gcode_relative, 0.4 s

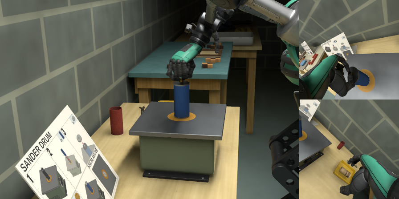R 407 -337 339, 0 -1 -100, 98 18 -1, 76, tips 15 1 125, 24 92 126, 6 92 125, -10 40 66, -22 39 59. L 454 10 293, 0 0 -100, -75 -66 0, 3, tips 19 -34 106, 20 -57 107, 6 -45 63, -10 -43 56, -22 -42 51. Base. Camera 237 1272 633, 24 -92 -30, -97 -24 -4

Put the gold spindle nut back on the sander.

T1 G91 G1 X0.0 Y-0.3 Z0.3 A0.0 B0.0 C0.0 S75.8
T2 G91 G1 X2.0 Y-0.3 Z-0.4 A-0.3 B0.2 C-46.6 S0.4
